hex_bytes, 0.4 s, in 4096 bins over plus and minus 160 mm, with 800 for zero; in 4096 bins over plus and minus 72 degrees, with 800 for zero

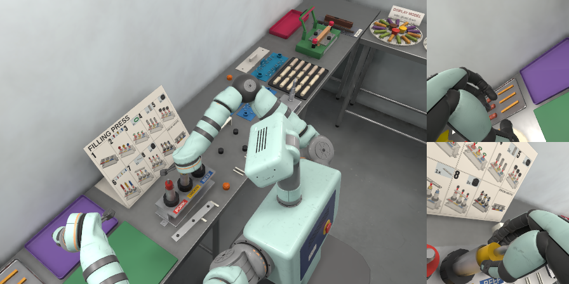R -108 986 754, 0 100 1, -16 -1 99, 20, tips 12 23 104, 20 55 105, 5 56 105. L -359 846 394, 0 100 0, 94 0 -35, 21, tips 14 -16 90, 14 -62 92, 5 -37 63. Base. Camera 1181, 0 75 67, 100 0 0

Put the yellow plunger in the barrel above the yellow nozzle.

80A7FB7EA7FF7FF838BD37E973683180F87681A80386981A800800800800800800BE9800800800800800800800800800800800800
